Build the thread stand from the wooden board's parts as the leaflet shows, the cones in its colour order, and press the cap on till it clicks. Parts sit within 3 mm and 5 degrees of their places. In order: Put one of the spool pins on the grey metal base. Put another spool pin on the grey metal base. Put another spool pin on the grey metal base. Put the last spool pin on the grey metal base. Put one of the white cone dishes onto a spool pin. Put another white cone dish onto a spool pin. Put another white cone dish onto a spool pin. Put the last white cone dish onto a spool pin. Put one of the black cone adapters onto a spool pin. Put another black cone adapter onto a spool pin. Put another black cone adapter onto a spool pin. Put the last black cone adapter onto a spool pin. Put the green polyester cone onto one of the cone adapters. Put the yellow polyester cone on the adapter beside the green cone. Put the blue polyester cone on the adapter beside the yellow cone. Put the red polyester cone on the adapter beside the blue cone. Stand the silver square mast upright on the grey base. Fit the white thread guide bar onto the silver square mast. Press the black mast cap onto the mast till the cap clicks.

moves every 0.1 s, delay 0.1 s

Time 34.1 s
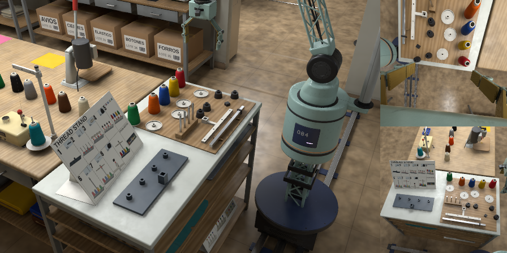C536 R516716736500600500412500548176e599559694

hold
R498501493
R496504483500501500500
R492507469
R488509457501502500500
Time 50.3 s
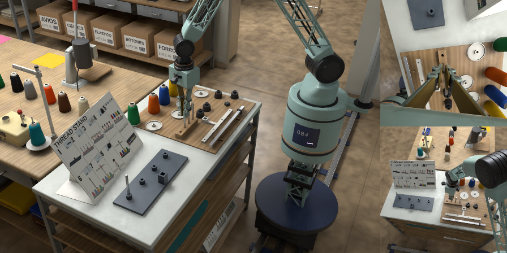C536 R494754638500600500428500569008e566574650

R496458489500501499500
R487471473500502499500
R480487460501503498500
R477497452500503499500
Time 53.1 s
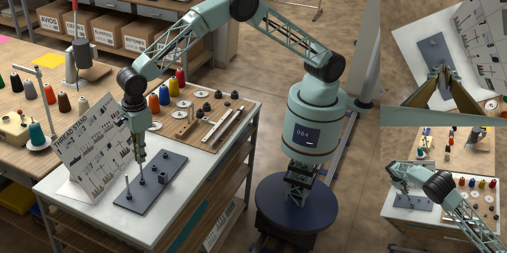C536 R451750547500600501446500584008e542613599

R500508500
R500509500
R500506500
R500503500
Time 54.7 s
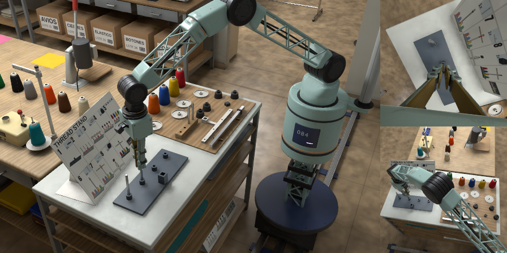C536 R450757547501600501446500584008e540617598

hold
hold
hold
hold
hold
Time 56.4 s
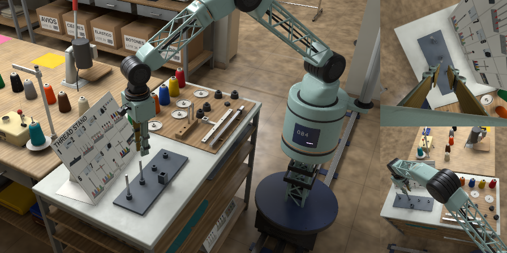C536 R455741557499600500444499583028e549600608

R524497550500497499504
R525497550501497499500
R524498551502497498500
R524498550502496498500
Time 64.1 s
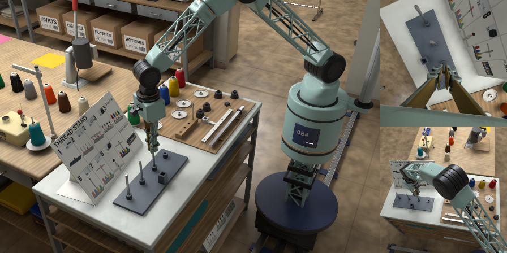C536 R461753568500600500446500584008e547601611

R500504500
R500509500
R500510500
R500508500
R500505500
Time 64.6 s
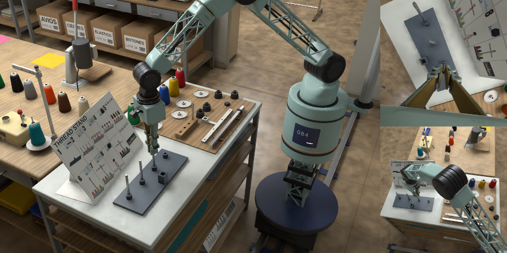C536 R461757568500600500446500584008e546602610

R500503500
hold
R500502500
hold
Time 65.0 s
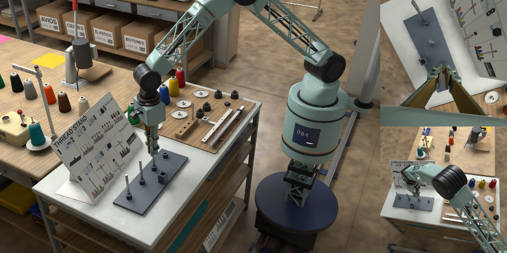C536 R461757568500600500446500584008e546602610

hold
R500502500500500500519
hold
hold
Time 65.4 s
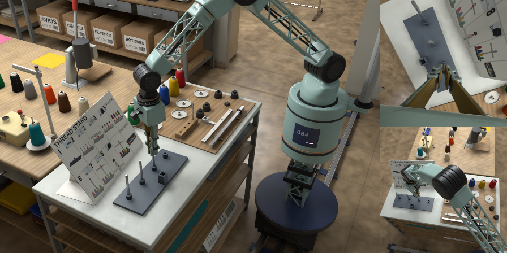C536 R461758568500600500446500584014e546603610

hold
hold
hold
hold
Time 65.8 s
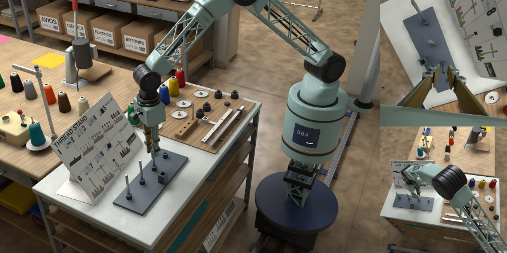C536 R461758568500600500446500584028e546603610

hold
R501489500
R501476501
R503462506
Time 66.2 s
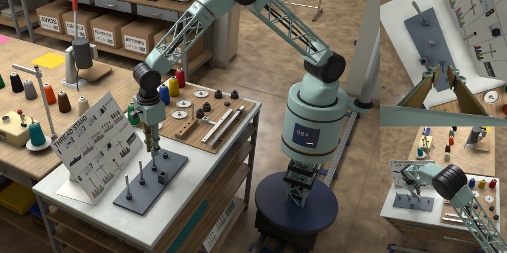C536 R461753568500600500446500584028e548600611

R506459514500499500500
R514471530500498500500
R521488543501497499500
R523497550501496499500
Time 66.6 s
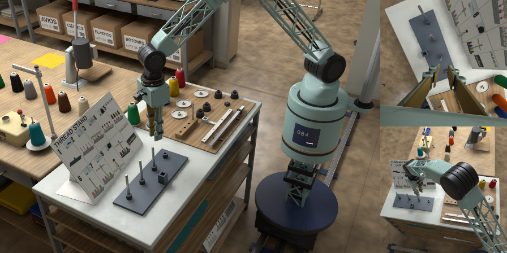C536 R467741580499600500443500582028e556588620

R524497550501496499504
R524497550501496499500
R524498549501496499500
R525498550501497498500
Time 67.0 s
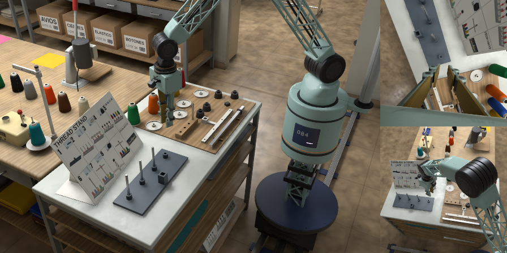C536 R478740602498600499438500579031e564578633

R524497550502497498500
R523498550502496499500
R524498550502496499500
R524497551502496498500
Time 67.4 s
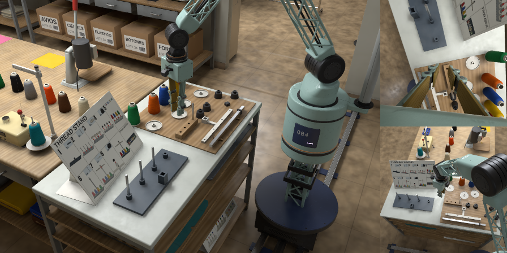C536 R489738624498600498434500575032e572571645

R523498550502496498500
R523498550502497499500
R524499549502497499500
R521507543502497499500
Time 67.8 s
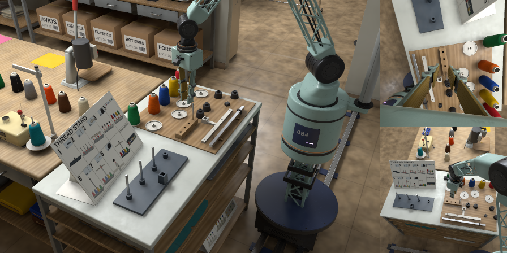C536 R499737646498600498430500571032e579566656

R516515534502497498500
R508518519
R502517506
R500512500
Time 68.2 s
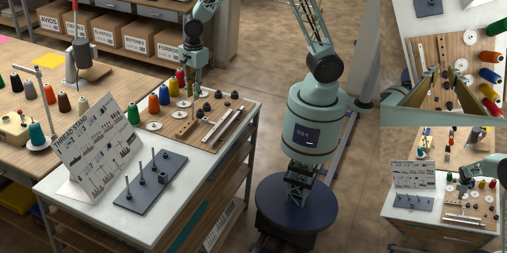C536 R503744656500600499428501569032e576567661

R500506500502500500500
hold
hold
hold
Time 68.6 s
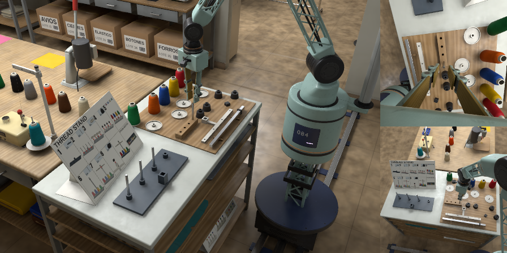C536 R503746656500600500428500569032e575567660

hold
R499509500
R499518500
R499524500
R500523500
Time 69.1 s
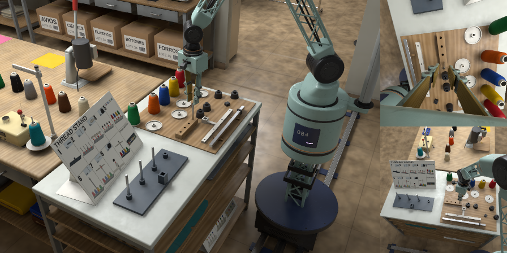C536 R503751656500600500428500569032e570571659

R500519500
R501512500
R501506500
R500503500
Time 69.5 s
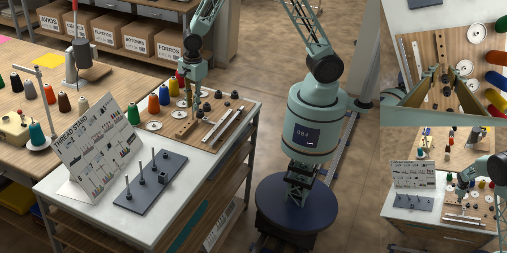C536 R503758656500600500428500569031e565574659

hold
R500500500
hold
hold
R500500500500500500468
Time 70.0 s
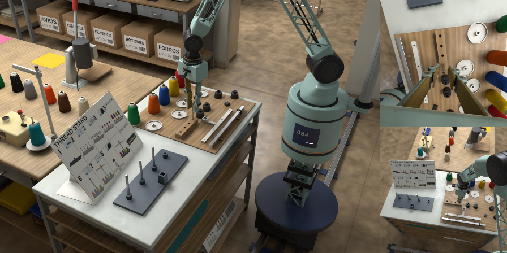C536 R503759656500600500428500569032e565574659

hold
hold
hold
hold
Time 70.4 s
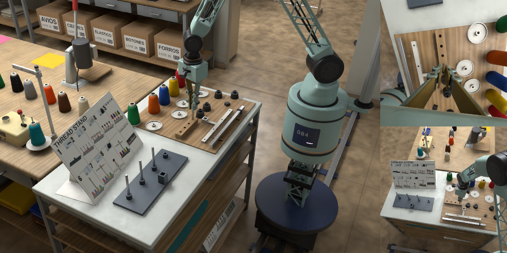C536 R503759656500600500428500569009e565574659

hold
R500498500
R500489500
R500478500
R500464500
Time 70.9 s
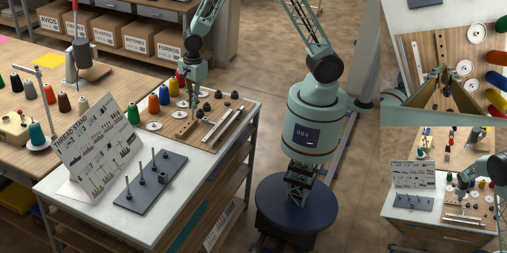C536 R503756656500600500428500569008e569571659

R498457497
R493463483500504499500
R485477468500507499500
R480492457500509499500
